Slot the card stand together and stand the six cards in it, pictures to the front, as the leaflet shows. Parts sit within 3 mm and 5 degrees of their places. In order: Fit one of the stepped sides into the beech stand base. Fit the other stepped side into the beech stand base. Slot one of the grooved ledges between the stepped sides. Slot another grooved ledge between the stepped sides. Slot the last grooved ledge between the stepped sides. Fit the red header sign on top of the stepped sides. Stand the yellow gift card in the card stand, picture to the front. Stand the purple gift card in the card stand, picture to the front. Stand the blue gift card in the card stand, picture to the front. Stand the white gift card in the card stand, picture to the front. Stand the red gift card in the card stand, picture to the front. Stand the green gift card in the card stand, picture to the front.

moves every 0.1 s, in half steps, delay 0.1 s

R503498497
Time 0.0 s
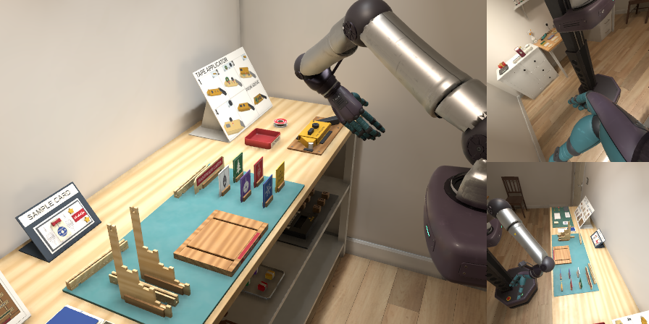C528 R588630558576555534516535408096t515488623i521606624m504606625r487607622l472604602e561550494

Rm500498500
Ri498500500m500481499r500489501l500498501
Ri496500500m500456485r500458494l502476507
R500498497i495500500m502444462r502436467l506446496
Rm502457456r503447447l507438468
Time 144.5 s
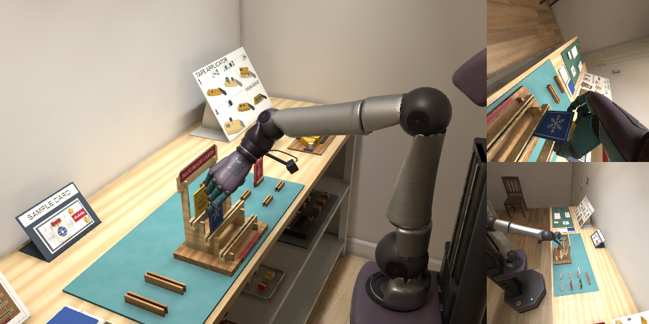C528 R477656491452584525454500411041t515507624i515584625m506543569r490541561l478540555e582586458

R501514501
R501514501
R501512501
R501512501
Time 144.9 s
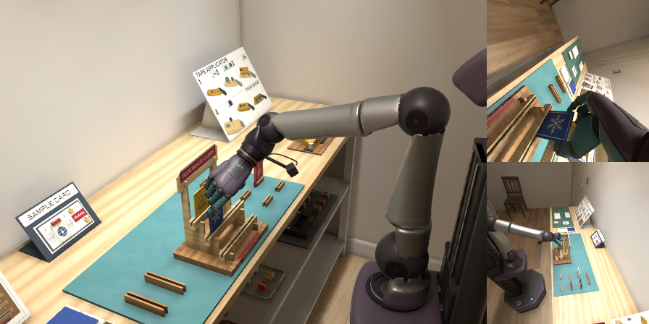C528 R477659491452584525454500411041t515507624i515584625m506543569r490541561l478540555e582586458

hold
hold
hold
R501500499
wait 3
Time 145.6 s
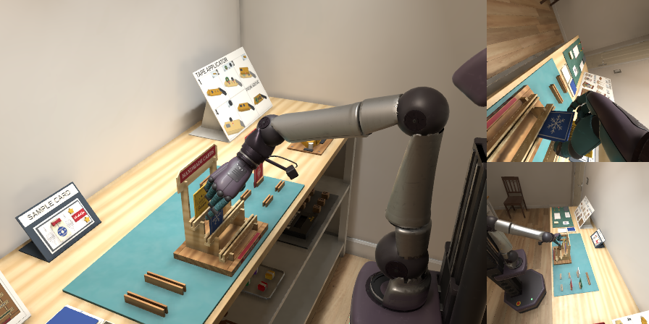C528 R477660491452584525454500411041t515507624i515584625m506543569r490541561l478540555e581586458

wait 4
R501498499
Rt500503500i500497500
Rt500501500i500499500
Rt500499500i500501500
Rt500497500i500503500
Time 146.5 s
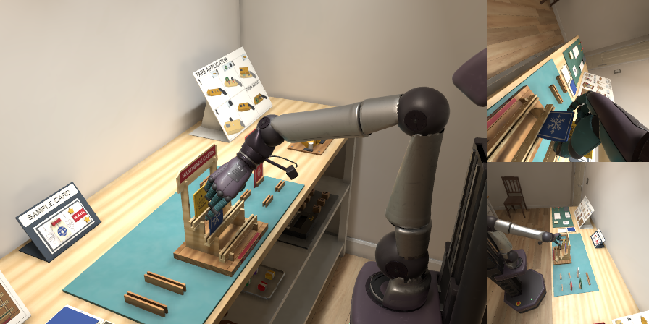C528 R477660490452584525454500411042t515507624i515585625m506543569r490541561l478540555e581586458

Rt500495500i500505500
R501500501t500493500i500508500m500500503r500500502l500500502
Rt500496500m500500504l500499503
Rm500500504
Rm500500503r500500502l501499502
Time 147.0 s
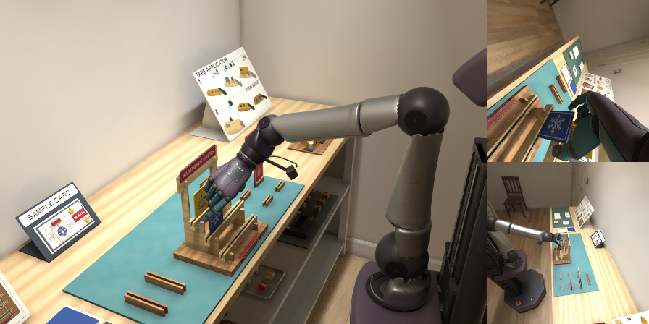C528 R477660490452584525454500411052t515500624i515592625m506543571r490541562l478540557e581586458

Rr500500502l501500502
Rr500500502
hold
Rr500499501
Rr500499501
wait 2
R513480495
R525462491
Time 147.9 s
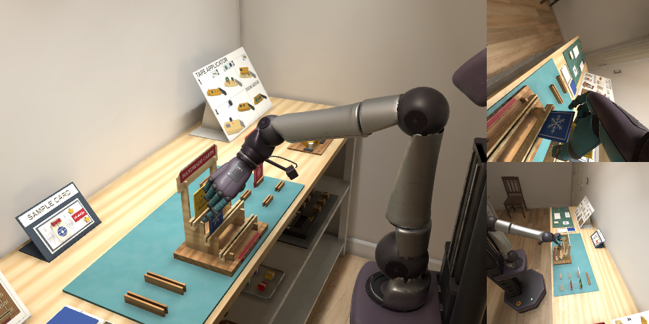C528 R477660491452584525454500411052t515501624i515593625m506543574r490540566l479539560e581586458

R542444495501500501500
R554442512
R564454546
R570470578
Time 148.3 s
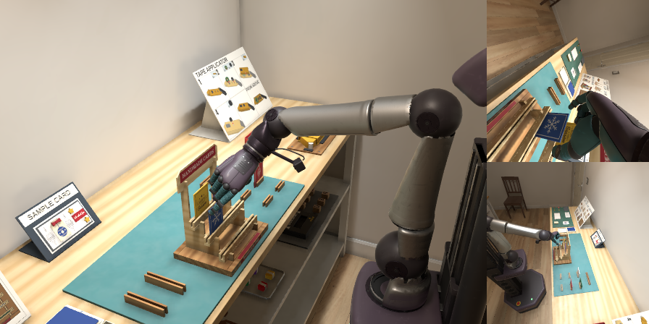C528 R482653490452584525454500411052t515501624i515593625m506543574r490540566l479539560e587587455

R562488607501500501500
R552502621
R533512629
R522520632
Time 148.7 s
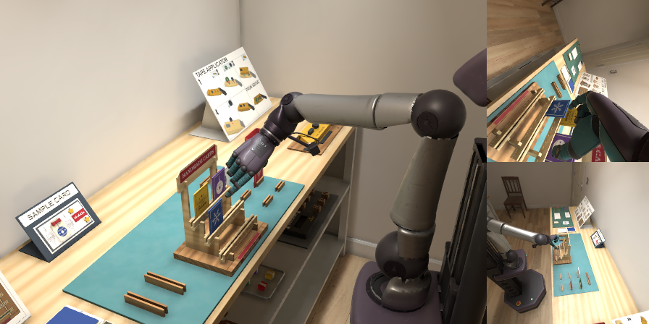C528 R492650504451583526454500411052t515501624i515593625m506543574r490540566l479539560e586587455

R512526634501500501500
R508532633
R501536632
R492540629501502501500
